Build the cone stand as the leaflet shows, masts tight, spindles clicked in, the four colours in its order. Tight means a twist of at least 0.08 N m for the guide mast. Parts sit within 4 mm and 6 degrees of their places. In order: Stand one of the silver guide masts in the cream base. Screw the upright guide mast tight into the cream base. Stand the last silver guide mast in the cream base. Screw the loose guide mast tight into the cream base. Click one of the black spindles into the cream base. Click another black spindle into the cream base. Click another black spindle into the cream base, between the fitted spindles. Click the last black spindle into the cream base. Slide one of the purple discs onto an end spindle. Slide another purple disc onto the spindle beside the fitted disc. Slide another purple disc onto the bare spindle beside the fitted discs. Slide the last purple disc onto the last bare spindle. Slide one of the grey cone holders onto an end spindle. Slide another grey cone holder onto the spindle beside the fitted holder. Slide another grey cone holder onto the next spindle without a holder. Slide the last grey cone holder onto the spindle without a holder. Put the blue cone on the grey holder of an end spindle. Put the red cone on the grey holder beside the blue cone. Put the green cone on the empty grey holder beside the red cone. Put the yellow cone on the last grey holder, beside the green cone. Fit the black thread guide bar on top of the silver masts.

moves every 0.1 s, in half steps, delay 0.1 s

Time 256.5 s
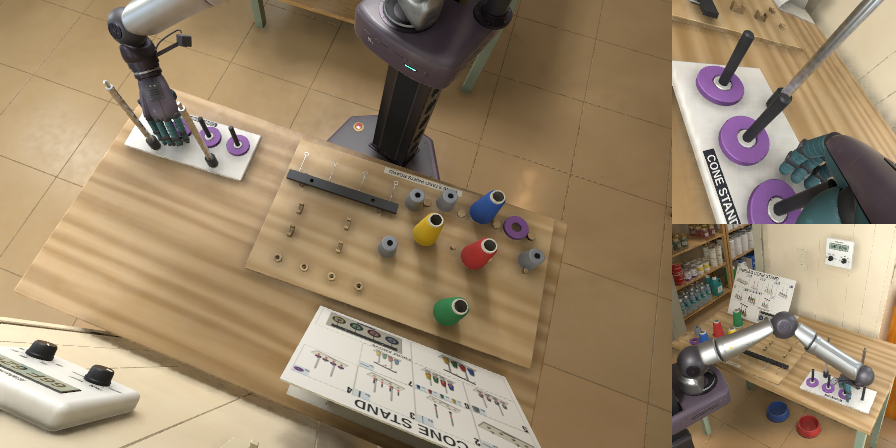C570 R407705393500600499532499405069t515505624i521589625m504589625r488589622l472591609e470608413

R518400500500488500500e526444493
R536380501500484500500e540426489
R563378501500480500500l500499501e554410483
R591388499500476500500
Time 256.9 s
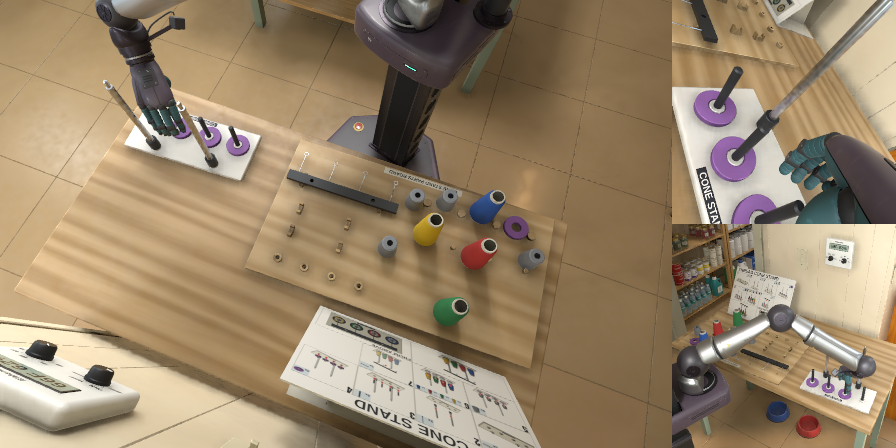C570 R410689393500600499538499407069t515505624i521589625m504589625r488589622l473590609e476597412

R617408501500474500500l500500501
R636432500501472498500l500501500
R648454499501470498500
R653474497501468498500e592422485
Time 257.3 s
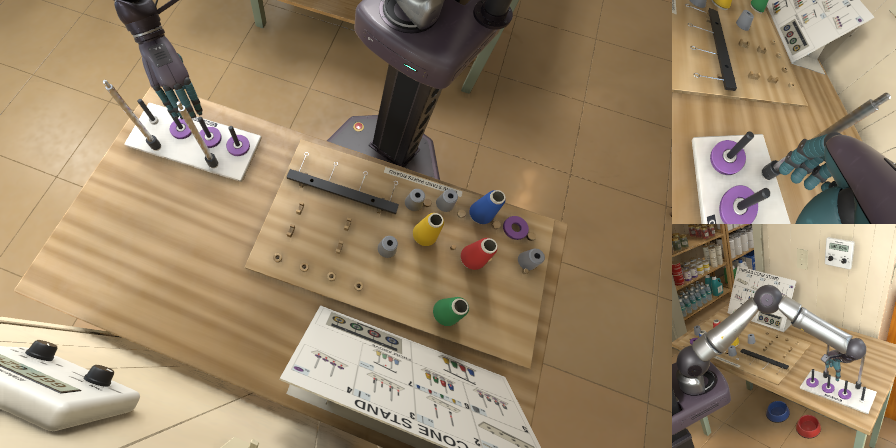C570 R427675393500600499550499414069t515505624i521589625m504589625r488589622l473589609e489581410

R656488496501468498500e590430489
R658496493501466498500l500501500e588438492
R656498487501464498500e587442498
R657498481501462498500e585446502
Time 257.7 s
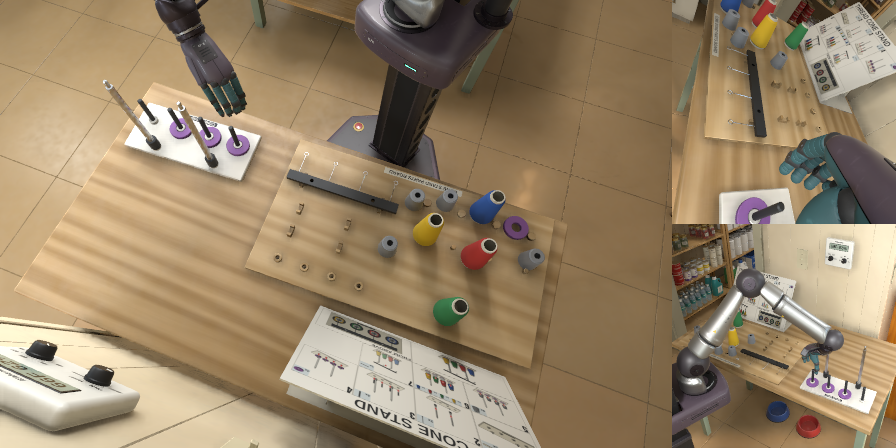C570 R451673392500600499565499424069t515505624i521589625m504589625r488589622l473591609e504570409

R655498476501462498500e586450505
R654498470501462498500e584454508
R652498465499460497500e580460511
R650498460499460497500e577466513
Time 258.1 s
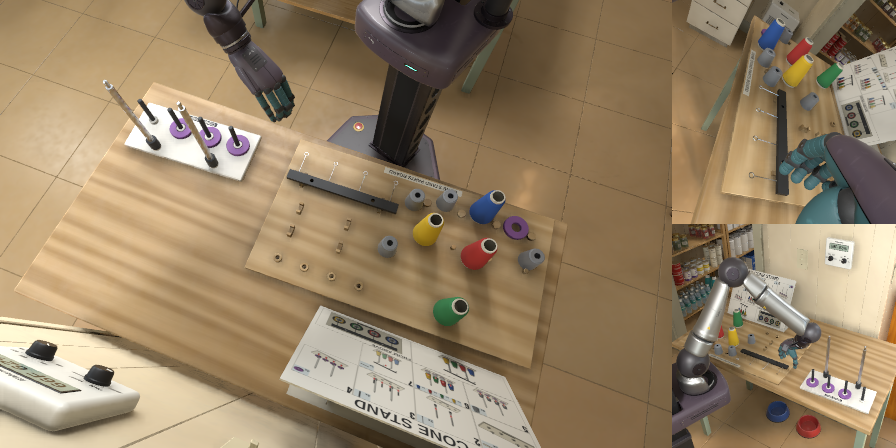C570 R476673388500600500579499439069t515505624i521589625m504589625r488589622l473590609e517562410

R646498455498458499500e573470516
R644496450500458500500e569474516
R643496447500458500500e561478512
R642496441501460498500e557484508
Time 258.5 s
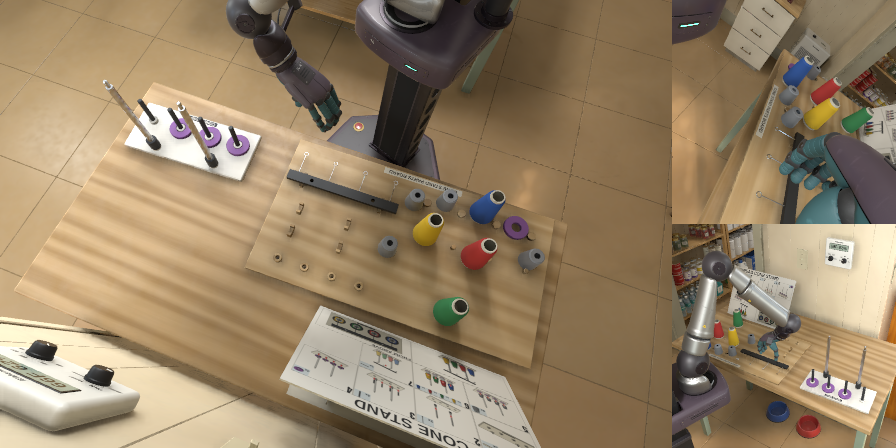C570 R499672380501600500591499458069t515505624i521589625m504589625r488589622l473590609e529557412

R642498441501460498500e550490504
R641498439499458497500e546494499
R641496439498458499500e542496493
R639496438498458499500
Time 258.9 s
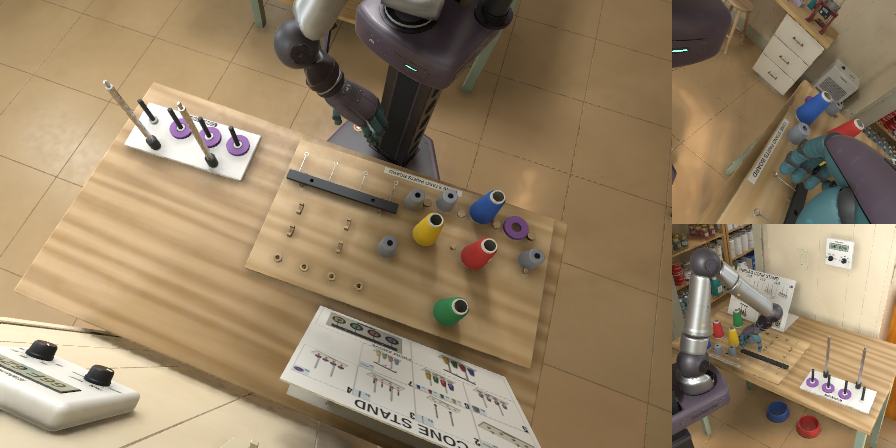C570 R521672370501600500598499480069t515505624i521589625m504589625r488589622l473590609e536556412

R639496438498460499500
R639498438498460499500
R641498439498462499500
R639496438498462499500
